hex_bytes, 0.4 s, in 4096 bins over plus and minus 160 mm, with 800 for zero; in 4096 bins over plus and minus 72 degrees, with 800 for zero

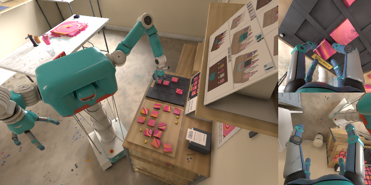R -422 513 237, 1 100 1, 83 -1 56, 126, tips 0 -73 123, 72 0 123, 0 72 123, -72 0 123. L 137 887 887, 1 100 1, 94 0 -35, 55, tips 0 34 123, 34 0 123, 0 -34 123, -35 0 123. Base. Camera 1781, -3 76 64, 100 4 0

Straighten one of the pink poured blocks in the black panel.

80080080080080080000080080080080080080080080080080080080080980589080080080090D800800800800800800800800800800800800800800800
